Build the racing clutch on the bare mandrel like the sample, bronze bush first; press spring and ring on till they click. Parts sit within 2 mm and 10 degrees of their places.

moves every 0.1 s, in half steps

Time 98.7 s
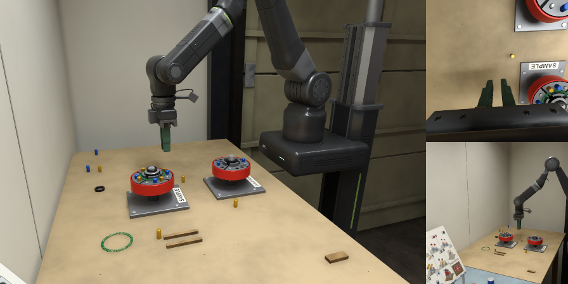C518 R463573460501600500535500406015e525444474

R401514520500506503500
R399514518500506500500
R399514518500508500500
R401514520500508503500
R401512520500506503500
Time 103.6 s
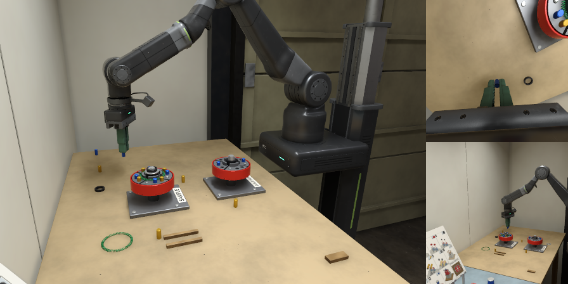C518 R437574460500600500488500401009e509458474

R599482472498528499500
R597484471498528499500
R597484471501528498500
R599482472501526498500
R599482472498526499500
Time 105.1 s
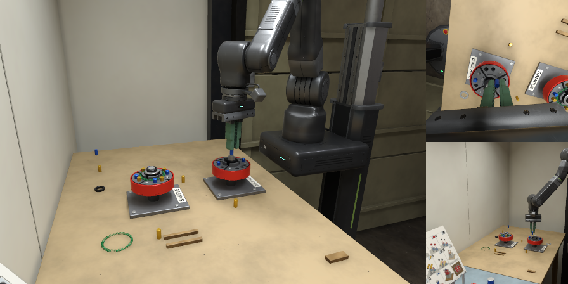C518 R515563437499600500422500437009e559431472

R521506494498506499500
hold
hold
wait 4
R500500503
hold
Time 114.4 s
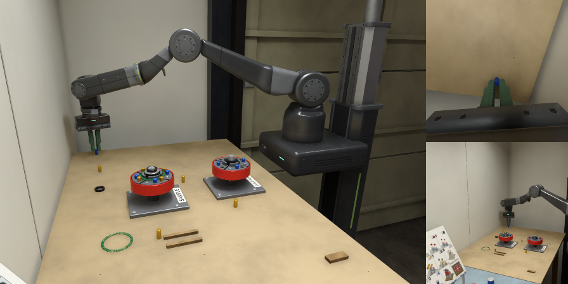C518 R394591509500600500415500447008e479498499

hold
R501486498
R503466500
R512448495
R530440487
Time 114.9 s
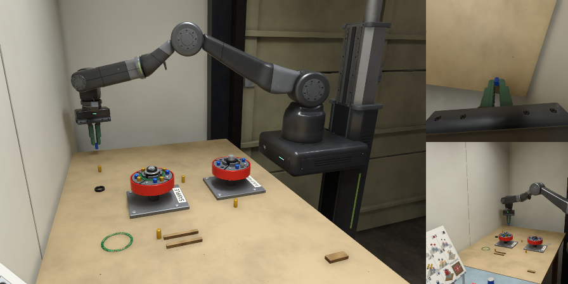C518 R395585509500600500415500447008e481493499

R555446474500498500500
R581466462
R595480455500498500500
R599484453501498498500
R599484453501498498500
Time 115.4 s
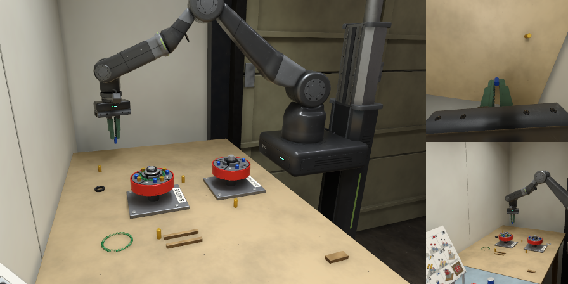C518 R418576498500600500416500445008e495468494

R599484453500498500500
R599484453
R599484453498498499500
R598484455
R598484455501498498500
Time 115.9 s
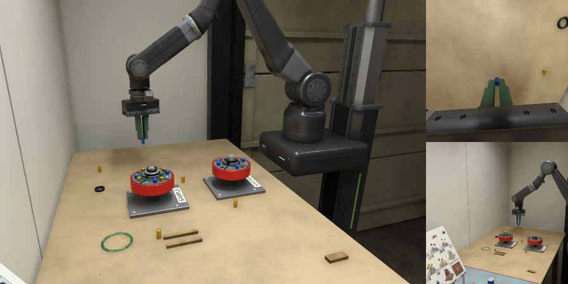C518 R445572485499600500417499444008e512451487

R599484453501496498500
R599484453
R598484455
R598486455498498499500
R598486455
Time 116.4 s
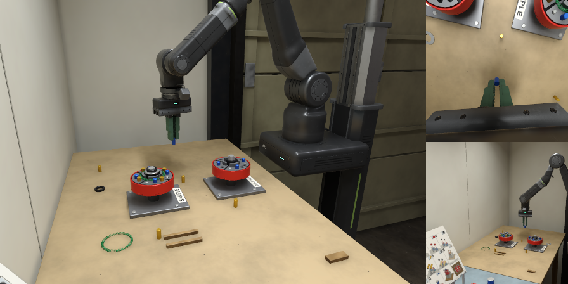C518 R470568474500600500419500442008e530439482

R598484455500498500500
R599484456500498500500
R599486456498498499500
R596486456498498499500
R593486457
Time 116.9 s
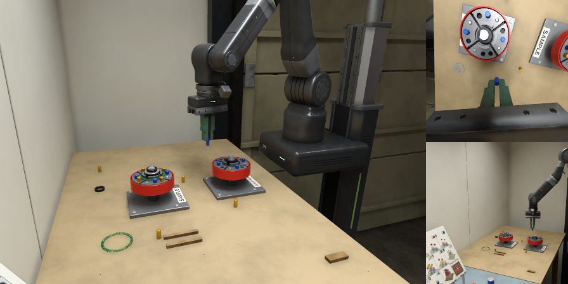C518 R499564460499600500420500440008e549431480

R580490463498498499500
R558500473
R533504484
hold
R503500500
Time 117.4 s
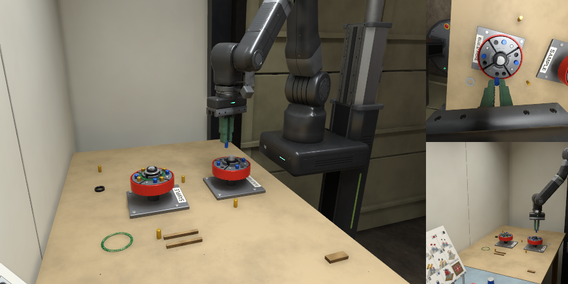C518 R510564455500600500420500440008e557429479

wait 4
R499500502
hold
R499500502
hold
hold
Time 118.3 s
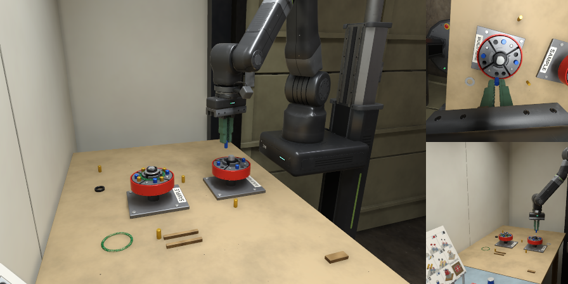C518 R510564455500600500420500440008e556429479

R500514503
R500530503
R499534502
R500528500
R502520501
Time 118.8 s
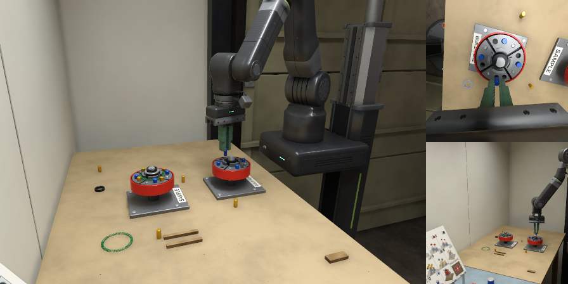C518 R510571455500600500420500440008e552432474

R502512501
R500508503
R502510501
R500514500
R500514500
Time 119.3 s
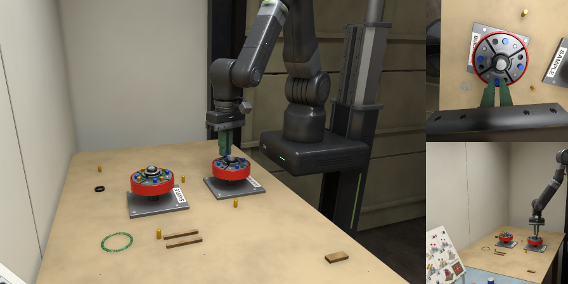C518 R510575455500600500420500440009e549434472

R502508501
hold
hold
hold
R502500501500498500510
R502500501500498500506
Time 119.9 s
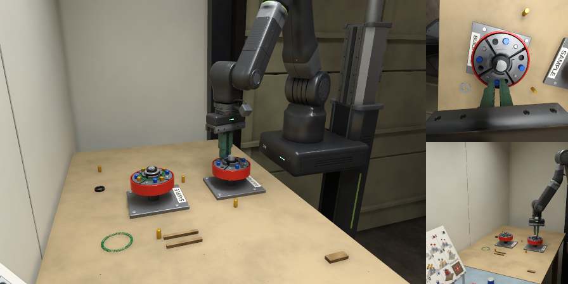C518 R510576455500600500421500439009e548434471

hold
hold
R499488502
R499470502
R502456491500496500500
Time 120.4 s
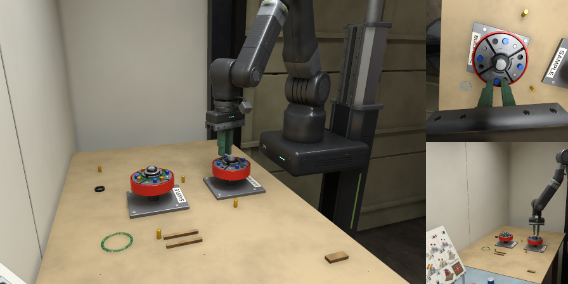C518 R510573455500600500421500439015e550433473

R507450474500488500500
R510464455500480500500
R511488438500472500500
R512504428500466500500
R513508424500466500500
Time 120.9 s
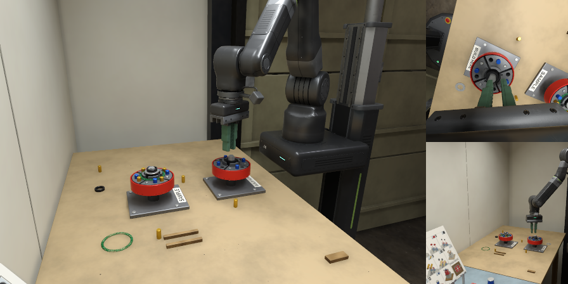C518 R512566443500600500433500426015e556432472

R513514427500466500500
R513522427500466500500
R512538431498468499500
R510558440498472499500
R508560454500478500500
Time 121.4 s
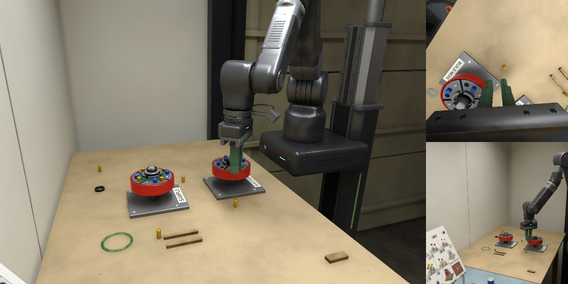C518 R515573423500600500460500408015e553440455

R506544468499484502500
R504524483497490500500
R501510496
hold
hold
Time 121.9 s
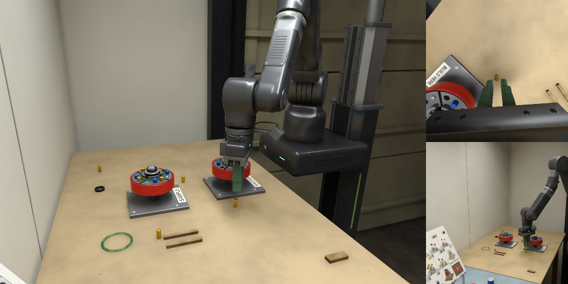C518 R516582416500600500470500405015e551444448

hold
hold
R503498503
R502496504
hold
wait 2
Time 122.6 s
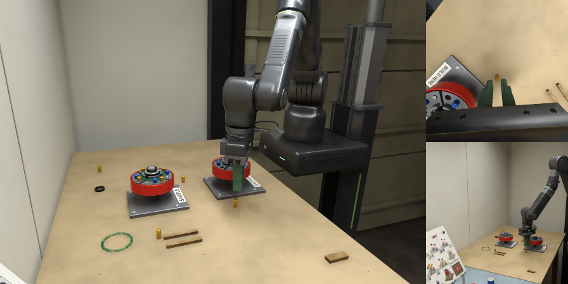C518 R516582417500600500470500405015e552444449

R502518501500500500511
R500538503
R500542503
R500534503
R502518501
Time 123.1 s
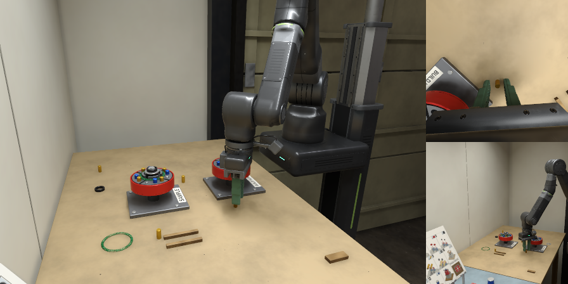C518 R516591417500600500470500405026e549449443

R502504501
hold
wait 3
R500498503500500500474
hold
hold
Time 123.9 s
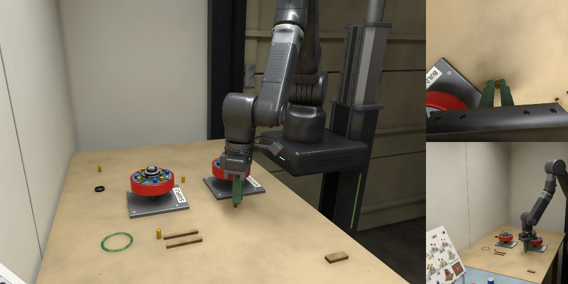C518 R516591417500600500470500405009e548450443

hold
hold
hold
R502490501
R502474501
R502456504
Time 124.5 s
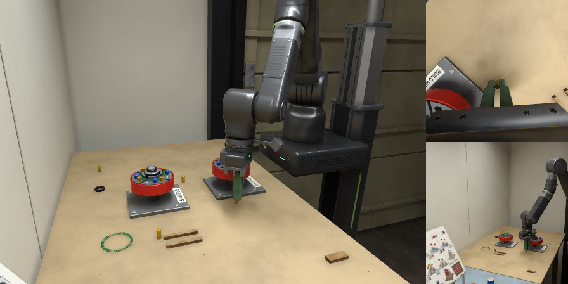C518 R516587417500600500470500405009e549448444

R502442507500498500500
R504432517500494500500
R508426531500488500500
R512428545500482500500
R515436558500476500500
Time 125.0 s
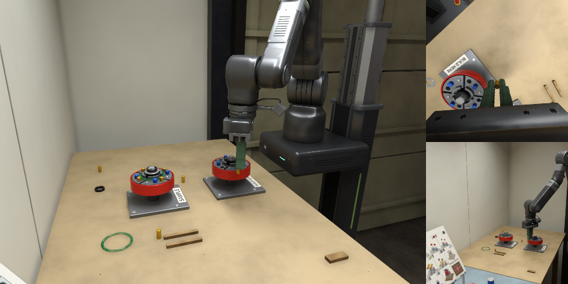C518 R518569424500600500481500402009e557436460

R516452564500474500500
R516472564500474500500
R514488554503476500500
R511500539503482500500
R507504522500490500500
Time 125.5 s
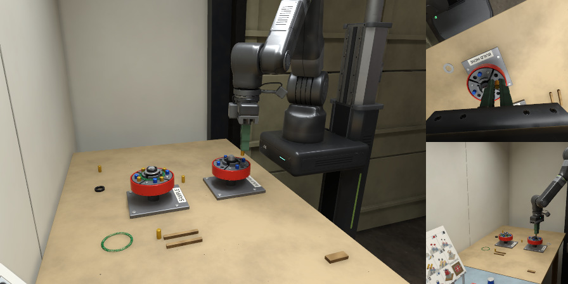C518 R522564438500600500501500400009e562430473

R502502510
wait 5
R500500500
hold
hold
hold
R500514503
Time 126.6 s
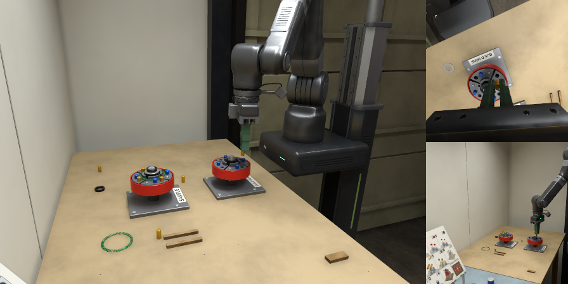C518 R522564439500600500503500400009e562430473

R502530501
R500534500
R500528500
R500520503
R500512503
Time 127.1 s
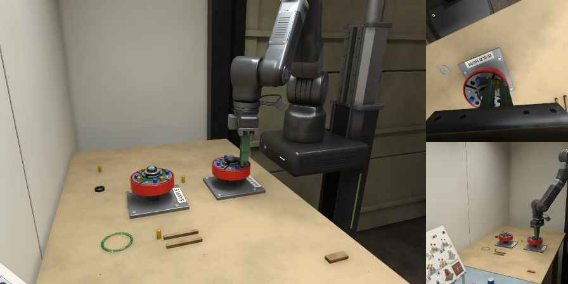C518 R522572439500600500503500400009e558433467

R502510501
R502510501
R500512500
R499512502
R500508503
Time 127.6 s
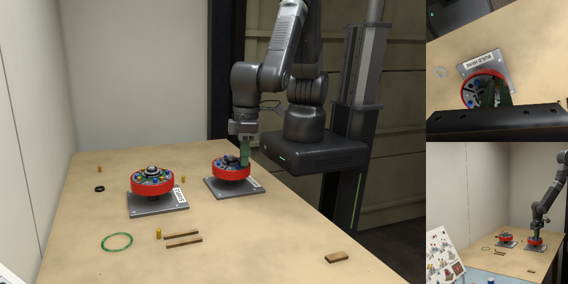C518 R522575438500600500503500400009e556435464

hold
hold
R502500501500500500510
R502500501500500500506
hold
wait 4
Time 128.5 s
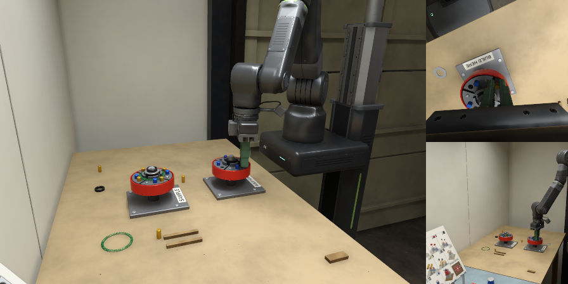C518 R522576439500600500503500400014e556435464

hold
R499496502
R499478502
R497458503500498500500
R481452510500490500500
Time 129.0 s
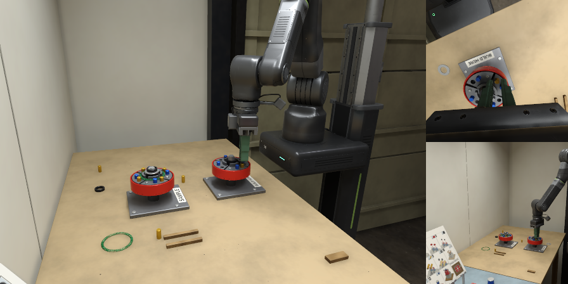C518 R522571439500600500503500400015e559433468

R459458517500480500500
R438478523500472500500
R428498525500466500500
R425510528500462500500
R425514528502462501500
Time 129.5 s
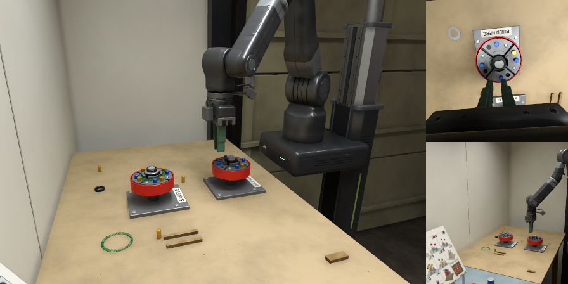C518 R505567444501600500531499405015e551433472

R425522528502464501500
R425534528500464500500
R427548526499464502500
R431556525500466503500
R446548519502474501500
